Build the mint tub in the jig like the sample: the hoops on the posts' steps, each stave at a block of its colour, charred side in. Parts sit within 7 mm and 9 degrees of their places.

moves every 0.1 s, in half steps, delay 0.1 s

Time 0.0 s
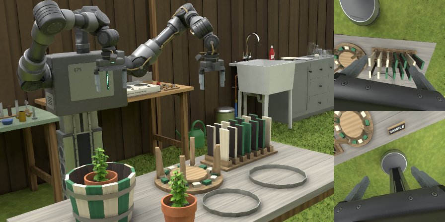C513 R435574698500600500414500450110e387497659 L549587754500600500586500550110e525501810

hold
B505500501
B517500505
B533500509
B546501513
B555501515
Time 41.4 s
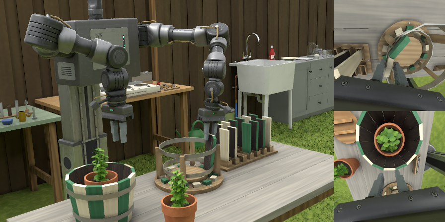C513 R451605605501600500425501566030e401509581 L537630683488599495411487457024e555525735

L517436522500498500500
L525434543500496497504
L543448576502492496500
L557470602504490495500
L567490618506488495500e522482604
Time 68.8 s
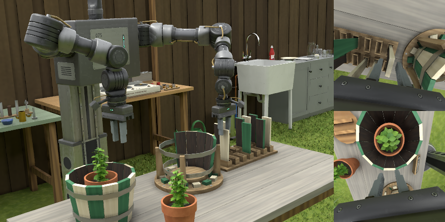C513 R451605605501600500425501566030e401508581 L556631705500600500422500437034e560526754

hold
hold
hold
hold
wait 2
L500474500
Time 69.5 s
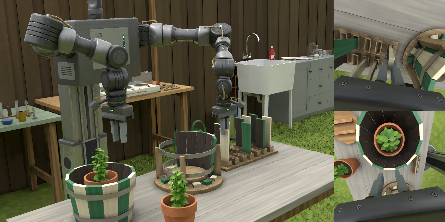C513 R451605605501600500425501566030e401508581 L556631705500600500422500437011e560526754

L500444500
L500406500
L497382500500502500500
L489362498500506500500
L478358497501516502500e490404513
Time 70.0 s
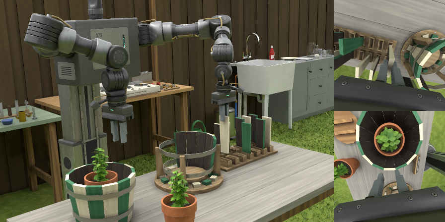C513 R451605605501600500425501566030e401508581 L556613705501600500422500438011e561516757

L456372491501534502500
L431394485501552502500
L413424481502564499500
L407450480502570499500
L406472479501570502500
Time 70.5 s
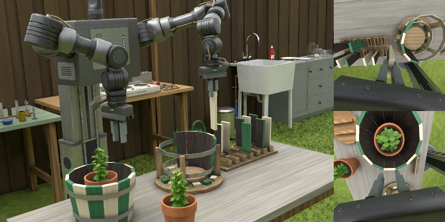C513 R451605605501600500425501566030e401508581 L542586702501600500405501470011e558497757

L406484479500570503500
L407494480501570502500e477478440
L407498480500570500500
L407500480500570500500
L406498479500570500500
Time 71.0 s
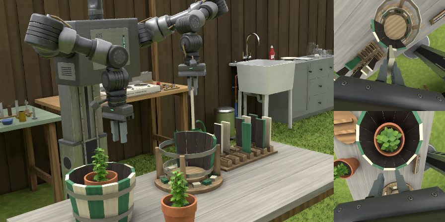C513 R451605605501600500425501566030e401509581 L520584696501600500404501529011e552491743

L407500480501570502500
L413500481501566502500
L428500484501554502500
L446500488498540501500
L469500496498522501500
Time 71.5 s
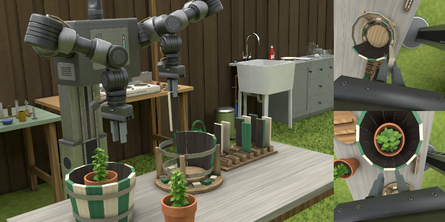C513 R451605605501600500425501566030e401509581 L499584691501600500432500574011e544489726

hold
hold
hold
hold
L500518500499500498500
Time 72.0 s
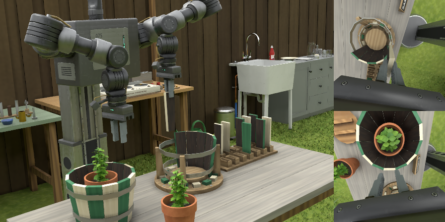C513 R451605605501600500425501566030e401509581 L497584691500600500437500578011e542489723

L498540501496500495500e497526480
L496566505492500493500e496546468
L496582505490500493500e498562464
L498594507491500494500
L498600507492500493500
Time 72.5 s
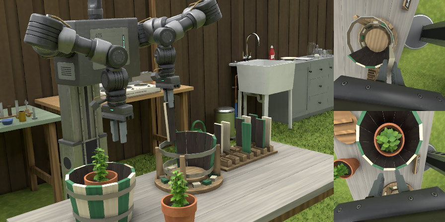C513 R451605605501600500425501566030e401508581 L496597692504600494437507578011e542497718

L498598504492500493500
L497592502494500495500
L500580500
L501568502498500497500
L503554500
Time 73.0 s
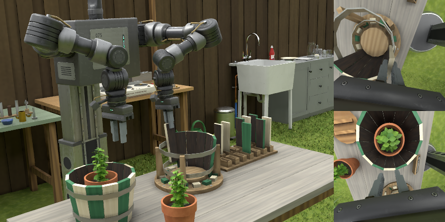C513 R451605605501600500425501566030e401508581 L496620692508599490438513577011e542520712

L500542500
L500534497
L500530500e498524501
L500518500e500512500
Le502502499
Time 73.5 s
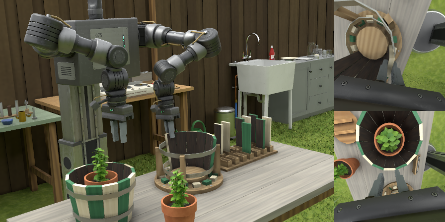C513 R451605605501600500425501566030e401508581 L496630692509599490438514577011e541530712

L500500500
hold
hold
L500500500500500500513
hold
hold
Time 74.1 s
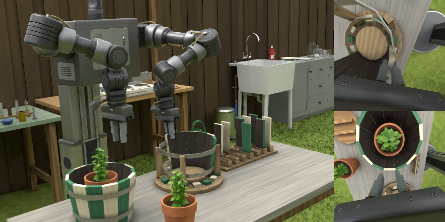C513 R451605605501600500425501566030e401509581 L496630692509599490438514577012e541531712

hold
hold
hold
L497474502
L500450507498498501503
L518432517498490501500
